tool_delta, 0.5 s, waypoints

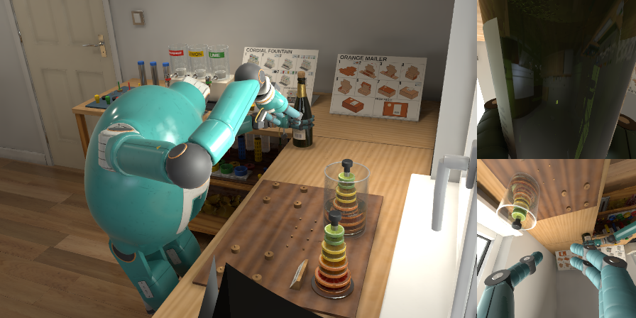R 107 497 1238, 43 71 56, -80 0 60, 42, tips 0 -30 146, 12 29 147, -12 29 146. L 264 761 1876, 99 -1 -13, 13 -2 99, 43, tips 0 36 143, 12 -24 142, -12 -24 142. Base. Camera 880, -3 44 90, 100 6 0

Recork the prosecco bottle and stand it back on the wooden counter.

R500500499500500500499t500501499i500500500m500501500 L506500499500501500485t500454481i500529491m500528491 B500500500
